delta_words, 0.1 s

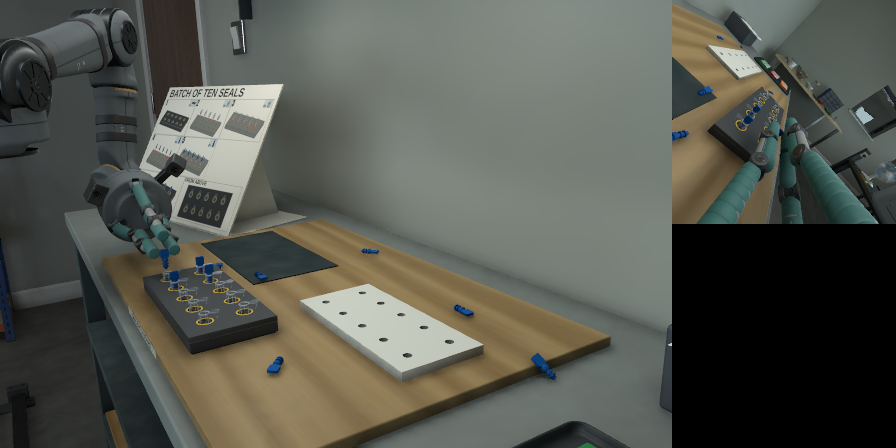R -232 200 716, 48 12 -87, 7 -99 -10, 13. Base. Camera 278, -1 25 97, 100 4 0

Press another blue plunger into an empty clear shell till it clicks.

R right 1 down 5 tipaway 0 close 5
